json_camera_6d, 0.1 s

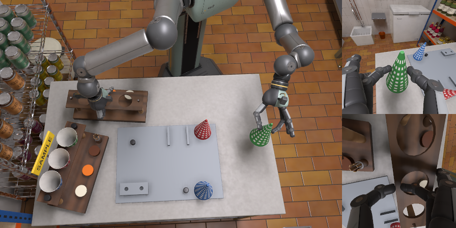R -286 -28 1219, 2 29 96, 5 -96 29, 8, tips 0 -16 129, 23 84 142, 0 10 131, -23 89 140. L 359 51 1057, -21 96 18, -97 -23 8, 32, tips 0 26 145, 23 -87 141, 0 -24 147, -23 -86 140. Base. Camera 1255, 1 -39 -92
{"right": {"position": [-0.286, -0.028, 1.219], "rotation": [-0.999, -0.040, 0.031, 0.048, -0.956, 0.289], "gripper": 0.008, "thumb": [0.000, -0.016, 0.129], "index": [0.023, 0.084, 0.142], "middle": [0.000, 0.010, 0.131], "ring": [-0.023, 0.089, 0.140]}, "left": {"position": [0.359, 0.051, 1.057], "rotation": [-0.123, 0.156, -0.980, -0.970, -0.229, 0.085], "gripper": 0.032, "thumb": [0.000, 0.026, 0.145], "index": [0.023, -0.087, 0.141], "middle": [0.000, -0.024, 0.147], "ring": [-0.023, -0.086, 0.140]}, "base": [0.000, 0.000, 0.000]}

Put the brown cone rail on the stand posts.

{"right": {"position": [-0.286, -0.028, 1.219], "rotation": [-0.999, -0.040, 0.031, 0.047, -0.956, 0.290], "gripper": 0.022, "thumb": [0.000, -0.024, 0.129], "index": [0.023, 0.089, 0.139], "middle": [0.000, 0.020, 0.131], "ring": [-0.023, 0.093, 0.137]}, "left": {"position": [0.359, 0.051, 1.057], "rotation": [-0.122, 0.156, -0.980, -0.970, -0.230, 0.084], "gripper": 0.017, "thumb": [0.000, 0.021, 0.144], "index": [0.023, -0.087, 0.141], "middle": [0.000, -0.016, 0.145], "ring": [-0.023, -0.087, 0.140]}, "base": [0.000, 0.000, 0.001]}
